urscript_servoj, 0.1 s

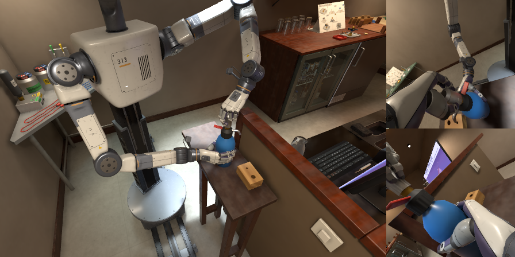R joints 26 7 -84 74 -94 -25 -146, 419 231 109, 0 100 -8, 100 0 0, 89, tips 15 -3 125, 21 103 124, 4 99 126, -12 101 123, -28 105 101. L joints -48 126 24 115 -33 38 98, 422 228 276, 1 1 -100, 4 100 1, 25, tips 16 -26 124, 24 -66 125, 6 -66 125, -9 -40 59, -21 -40 54. Torso joints 845. Base. Camera 812 -323 820, -56 50 -66, 68 73 -3
servoj([0.4554, 0.1281, -1.4607, 1.2914, -1.6465, -0.4335, -2.5555]) # right
rq_move(19) # right
set_thumb([0.015, -0.003, 0.125]) # right
set_index([0.021, 0.103, 0.124]) # right
set_middle([0.004, 0.099, 0.126]) # right
set_ring([-0.012, 0.101, 0.123]) # right
set_little([-0.028, 0.105, 0.101]) # right
servoj([-0.8382, 2.1926, 0.4235, 2.0085, -0.5693, 0.6618, 1.7106]) # left
rq_move(188) # left
set_thumb([0.016, -0.026, 0.124]) # left
set_index([0.024, -0.066, 0.125]) # left
set_middle([0.006, -0.066, 0.125]) # left
set_ring([-0.009, -0.040, 0.059]) # left
set_little([-0.021, -0.040, 0.054]) # left
set_torso([0.845])
set_base([0.000, 0.000, 0.0000])

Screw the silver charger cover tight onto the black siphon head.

servoj([0.4524, 0.1292, -1.4532, 1.2985, -1.6328, -0.4229, -2.5740]) # right
rq_move(58) # right
set_thumb([0.015, 0.032, 0.126]) # right
set_index([0.020, 0.082, 0.128]) # right
set_middle([0.005, 0.084, 0.126]) # right
set_ring([-0.012, 0.093, 0.124]) # right
servoj([-1.0028, 2.2715, 0.6109, 1.8492, -0.5582, 1.0184, 1.3498]) # left
rq_move(228) # left
set_thumb([0.016, -0.043, 0.120]) # left
set_index([0.023, -0.058, 0.123]) # left
set_middle([0.006, -0.058, 0.122]) # left
set_ring([-0.010, -0.040, 0.058]) # left
set_little([-0.021, -0.041, 0.052]) # left
set_torso([0.843])
